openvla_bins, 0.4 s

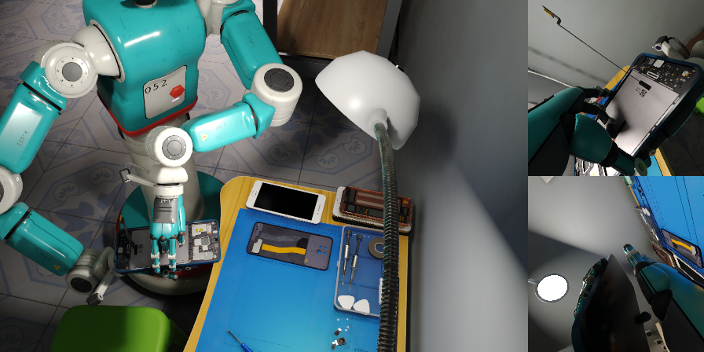R -161 111 705, 46 -57 -68, 89 27 38, 20, tips 37 68 49, 17 95 63, 3 101 67, -12 96 64, -26 82 55. L -157 111 723, -3 70 71, 1 -71 70, 45, tips 11 6 77, 14 -76 79, 4 -22 63, -9 -71 79, -14 -26 39. Camera 782, 0 -64 -77

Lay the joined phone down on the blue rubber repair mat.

110 134 123 128 128 128 78 128 128 128 128 128 128 128 128 128 128 128 128 128 128 128 181 135 129 134 137 139 121 128 128 128 128 128 128 128 128 128 128 128 128 128 128 128
